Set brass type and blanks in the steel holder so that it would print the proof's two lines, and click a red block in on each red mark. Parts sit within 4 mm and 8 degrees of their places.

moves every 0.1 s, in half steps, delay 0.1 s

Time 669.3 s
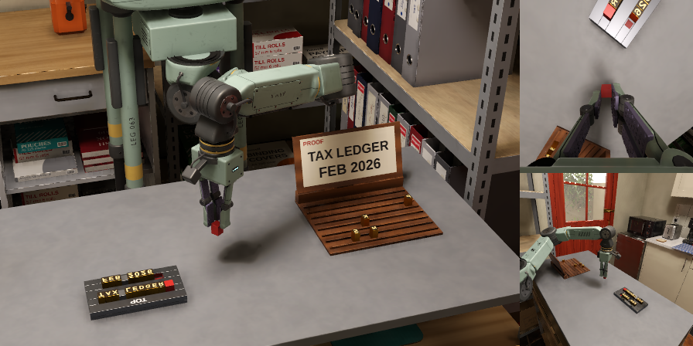C531 R479723583500600501425500566016e538681652

R412514444497558501500
R420518451498550499500
R430522457498542499500
R449524467499530502500
R468524480499520502500
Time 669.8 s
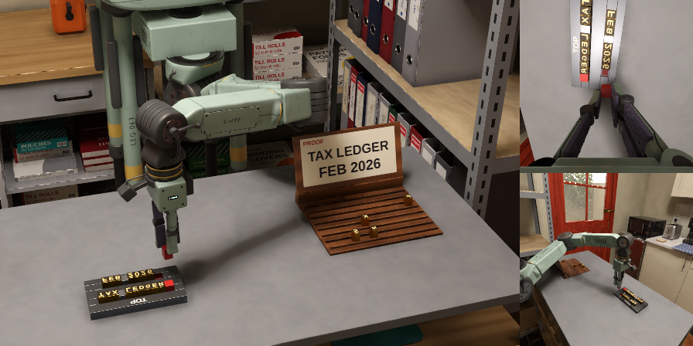C531 R458728569500600501464500593016e523685631

R483522489497512501500
R493518496
R500510500500502500500
hold
hold
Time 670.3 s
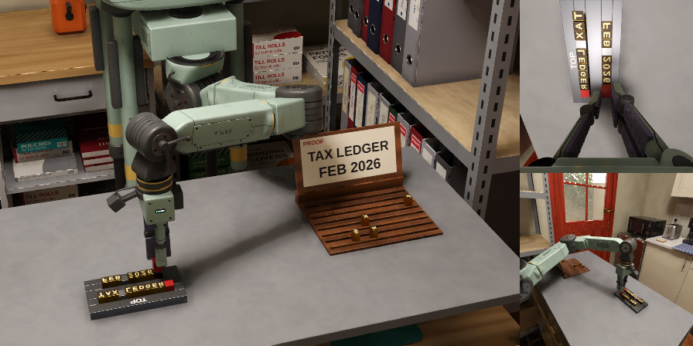C531 R455733567500600500471500596016e520688627

hold
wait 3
R492498514
R483494530
R476488544e506498506
R474488552
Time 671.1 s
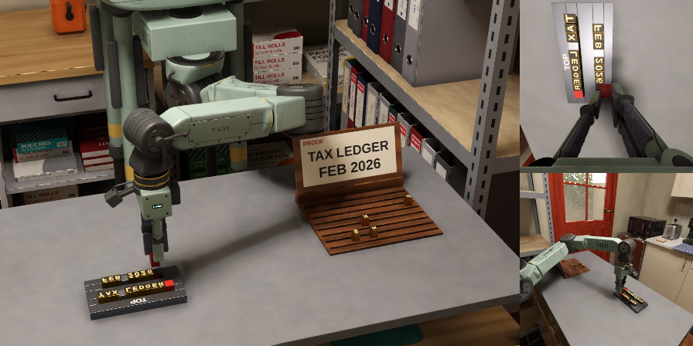C531 R453732570500600500471500596016e521687628

R477496546
R481502535
R488510521
R495514509
hold
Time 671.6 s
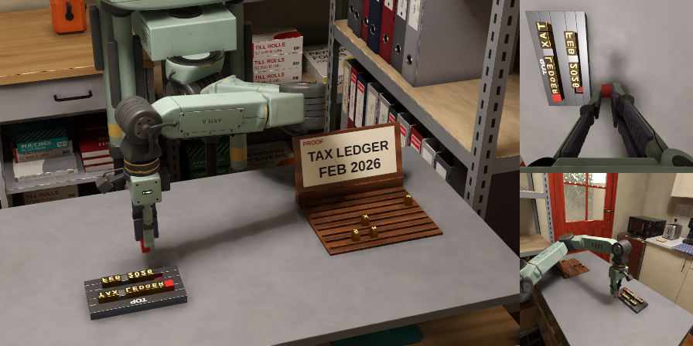C531 R447732581500600500471500596016e522687629

R501504498
hold
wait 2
R500502500
R499508502
R499512502
